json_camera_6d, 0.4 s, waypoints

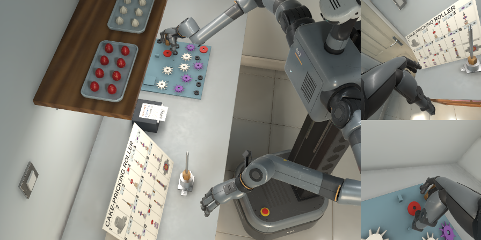R -60 -362 2147, -20 66 72, -45 -71 53, 30, tips 17 15 108, 27 78 108, 6 44 75, -13 40 67. L 137 275 1489, -2 56 83, 96 -22 17, 96, tips 17 13 122, 29 -106 123, 6 -107 125, -18 -107 121. Base. Camera 2437, 1 -56 -83
{"right": {"position": [-0.060, -0.362, 2.147], "rotation": [-0.870, 0.222, -0.439, -0.452, -0.715, 0.534], "gripper": 0.030, "thumb": [0.017, 0.015, 0.108], "index": [0.027, 0.078, 0.108], "middle": [0.006, 0.044, 0.075], "ring": [-0.013, 0.040, 0.067]}, "left": {"position": [0.137, 0.275, 1.489], "rotation": [-0.278, -0.798, 0.535, 0.961, -0.221, 0.169], "gripper": 0.096, "thumb": [0.017, 0.013, 0.122], "index": [0.029, -0.106, 0.123], "middle": [0.006, -0.107, 0.125], "ring": [-0.018, -0.107, 0.121]}, "base": [0.000, 0.000, 0.000]}

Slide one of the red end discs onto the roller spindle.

{"right": {"position": [-0.058, -0.339, 2.180], "rotation": [-0.870, 0.225, -0.439, -0.453, -0.718, 0.528], "gripper": 0.030, "thumb": [0.017, 0.014, 0.108], "index": [0.027, 0.078, 0.108], "middle": [0.006, 0.044, 0.075], "ring": [-0.013, 0.040, 0.067]}, "left": {"position": [0.137, 0.275, 1.488], "rotation": [-0.278, -0.798, 0.535, 0.961, -0.221, 0.168], "gripper": 0.096, "thumb": [0.017, 0.013, 0.122], "index": [0.029, -0.106, 0.123], "middle": [0.006, -0.107, 0.125], "ring": [-0.018, -0.107, 0.121]}, "base": [0.000, 0.000, 0.000]}
